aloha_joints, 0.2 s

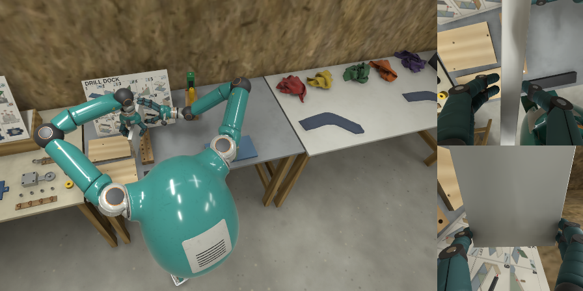R joints 125 77 -120 124 105 35 -15, 536 -39 172, 50 86 -3, 2 2 100, 126, tips 0 -71 147, 12 81 141, -12 81 142. L joints 135 55 -75 112 -65 92 -33, 407 45 195, 0 0 -100, -51 -86 0, 35, tips 0 27 145, 12 -26 146, -12 -26 146. Torso joints 372. Base. Camera -441 186 1235, 47 -35 -81, -52 -85 7
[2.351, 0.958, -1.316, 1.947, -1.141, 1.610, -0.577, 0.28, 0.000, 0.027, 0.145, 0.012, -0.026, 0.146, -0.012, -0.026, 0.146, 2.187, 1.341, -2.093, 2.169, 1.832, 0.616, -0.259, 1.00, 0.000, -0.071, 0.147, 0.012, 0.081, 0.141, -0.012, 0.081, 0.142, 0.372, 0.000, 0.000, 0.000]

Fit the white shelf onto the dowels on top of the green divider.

[2.321, 0.957, -1.331, 1.976, -1.176, 1.579, -0.564, 0.28, 0.000, 0.027, 0.145, 0.012, -0.026, 0.146, -0.012, -0.026, 0.146, 2.187, 1.342, -2.091, 2.170, 1.832, 0.616, -0.248, 0.94, 0.000, -0.019, 0.149, 0.012, 0.049, 0.149, -0.012, 0.037, 0.151, 0.372, 0.000, 0.000, 0.000]
